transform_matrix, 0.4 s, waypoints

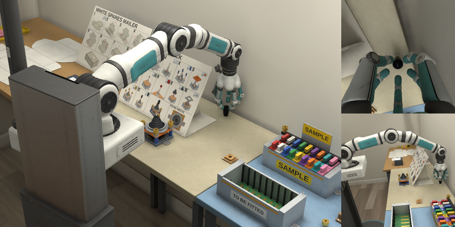R 789 -47 862, 4 3 -100, 10 -99 -2, 44, tips 0 -30 146, 29 -9 147, 18 25 146, -17 24 147, -28 -9 146. Base. Camera -980 -1042 2034, 69 50 -52, 59 -81 0
matrix: 0.994 0.102 0.044 0.789 0.101 -0.995 0.028 -0.047 0.046 -0.024 -0.999 0.862; gripper: 0.044; thumb: 0.000 -0.030 0.146; index: 0.029 -0.009 0.147; middle: 0.018 0.025 0.146; ring: -0.017 0.024 0.147; little: -0.028 -0.009 0.146
base: 0.000 0.000 0.000

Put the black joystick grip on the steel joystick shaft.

matrix: 0.992 0.114 0.047 0.791 0.114 -0.993 0.021 -0.043 0.049 -0.016 -0.999 0.844; gripper: 0.033; thumb: 0.000 -0.023 0.144; index: 0.019 -0.006 0.143; middle: 0.013 0.018 0.144; ring: -0.012 0.017 0.144; little: -0.020 -0.006 0.144
